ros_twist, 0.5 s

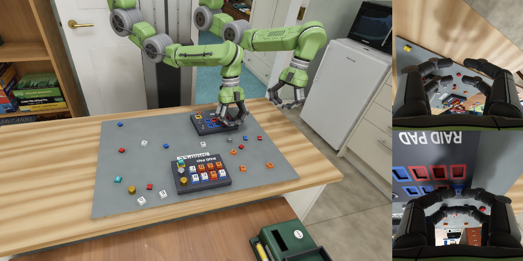R 488 186 38, 29 9 -95, -13 99 5, 8, tips 18 -10 131, 18 14 131, -18 5 130, -18 -5 130. L 484 372 99, 13 -20 -97, 84 54 0, 17, tips 18 17 131, 18 -16 130, -18 -16 130, -18 16 130. Base. Camera 1119 -107 546, -76 18 -63, 20 98 4

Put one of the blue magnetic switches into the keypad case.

right_twist: {linear: {x: 0.000, y: 0.000, z: 0.000}, angular: {x: 0.00, y: 0.00, z: 0.00}}
right_gripper: {position: 0.013}
right_thumb: {thumb_x: -0.001, thumb_y: -0.045, thumb_z: 0.028}
right_index: {index_x: 0.000, index_y: 0.063, index_z: 0.044}
right_middle: {middle_x: 0.000, middle_y: 0.056, middle_z: 0.044}
right_ring: {ring_x: 0.000, ring_y: -0.056, ring_z: 0.046}
left_twist: {linear: {x: 0.000, y: 0.000, z: 0.000}, angular: {x: 0.00, y: 0.00, z: 0.00}}
left_gripper: {position: 0.017}
left_thumb: {thumb_x: 0.000, thumb_y: 0.000, thumb_z: 0.000}
left_index: {index_x: 0.000, index_y: 0.000, index_z: 0.000}
left_middle: {middle_x: 0.000, middle_y: 0.000, middle_z: 0.000}
left_ring: {ring_x: 0.000, ring_y: 0.000, ring_z: 0.000}
cmd_vel: {linear: {x: 0.000, y: 0.000}, angular: {z: 0.000}}
